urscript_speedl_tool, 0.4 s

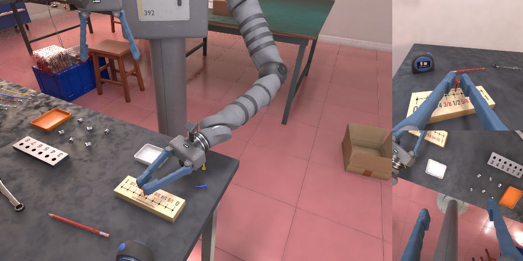R -232 275 697, 0 100 0, -100 0 -6, 124. L -124 499 436, -72 16 -68, -69 0 73, 11. Camera 562, 0 61 80, 100 0 0

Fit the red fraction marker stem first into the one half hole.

speedl(in_tool([0.000, 0.000, 0.000, 0.00, 0.00, 0.00]), a=5) # right
rq_move(0) # right
speedl(in_tool([-0.021, -0.004, 0.001, 0.00, 0.00, 0.00]), a=5) # left
rq_move(237) # left
